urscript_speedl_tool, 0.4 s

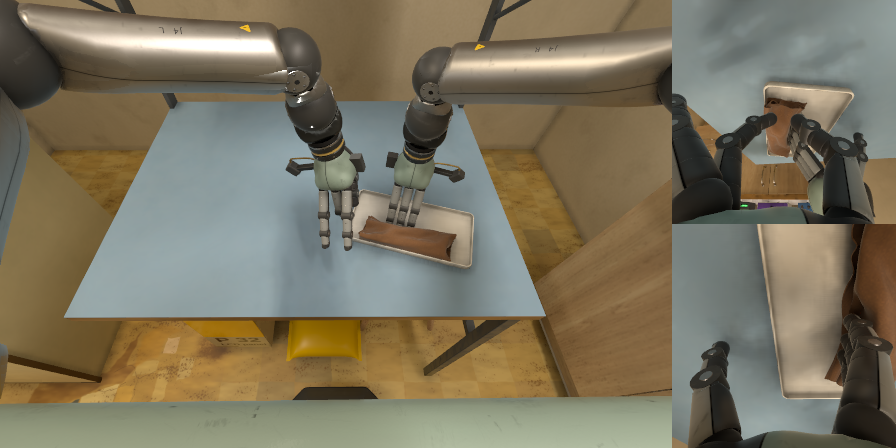R 162 550 452, 3 100 4, -29 5 -96, 126, tips 0 -75 145, 23 74 147, 0 74 146, -23 74 146. L 32 494 388, 30 95 -8, 28 0 96, 15, tips 0 17 145, 23 -102 130, 0 -16 147, -23 -103 129. Base. Camera 576, 0 82 57, 100 0 0

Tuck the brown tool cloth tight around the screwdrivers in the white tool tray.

speedl(in_tool([-0.001, -0.001, -0.005, 0.00, 0.00, 0.00]), a=5) # right
rq_move(0) # right
set_thumb([0.000, 0.000, 0.000]) # right
set_index([0.000, 0.000, 0.000]) # right
set_middle([0.000, 0.000, 0.000]) # right
set_ring([0.000, 0.000, 0.000]) # right
speedl(in_tool([0.000, 0.000, 0.000, 0.00, 0.00, 0.00]), a=5) # left
rq_move(223) # left
set_thumb([0.000, 0.000, 0.000]) # left
set_index([0.000, 0.000, 0.000]) # left
set_middle([0.000, 0.000, 0.000]) # left
set_ring([0.000, 0.000, 0.000]) # left
set_base([0.000, 0.000, 0.000])
